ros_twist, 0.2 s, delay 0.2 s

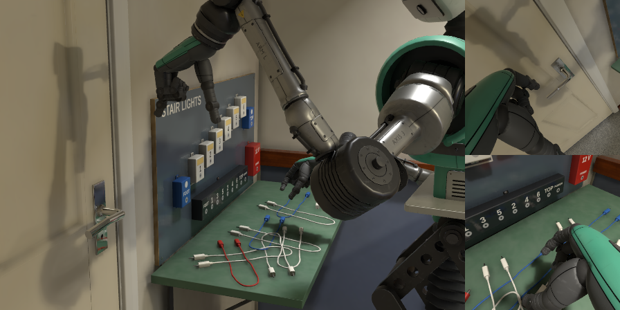R 460 -174 930, 43 41 -81, 68 -73 0, 45, tips 15 4 125, 15 84 125, 6 44 75, -10 40 66, -21 39 60. L 372 456 1243, 0 0 -100, -100 0 0, 72, tips 15 12 123, 15 -106 124, 6 -44 74, -10 -40 66, -21 -39 60. Base. Camera -162 1220 1389, 49 -84 -23, -86 -50 1

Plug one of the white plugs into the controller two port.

right_twist: {linear: {x: 0.112, y: 0.153, z: -0.097}, angular: {x: 0.02, y: 0.01, z: -1.24}}
right_gripper: {position: 0.023}
right_thumb: {thumb_x: 0.000, thumb_y: 0.035, thumb_z: -0.002}
right_index: {index_x: 0.001, index_y: -0.003, index_z: 0.001}
right_middle: {middle_x: 0.000, middle_y: 0.000, middle_z: 0.000}
right_ring: {ring_x: 0.000, ring_y: 0.000, ring_z: 0.000}
right_little: {little_x: 0.000, little_y: 0.000, little_z: 0.000}
left_twist: {linear: {x: 0.000, y: 0.000, z: 0.000}, angular: {x: 0.00, y: 0.00, z: 0.00}}
left_gripper: {position: 0.072}
left_thumb: {thumb_x: 0.000, thumb_y: 0.000, thumb_z: 0.000}
left_index: {index_x: 0.000, index_y: 0.000, index_z: 0.000}
left_middle: {middle_x: 0.000, middle_y: 0.000, middle_z: 0.000}
left_ring: {ring_x: 0.000, ring_y: 0.000, ring_z: 0.000}
left_little: {little_x: 0.000, little_y: 0.000, little_z: 0.000}
cmd_vel: {linear: {x: 0.000, y: 0.000}, angular: {z: 0.00}}
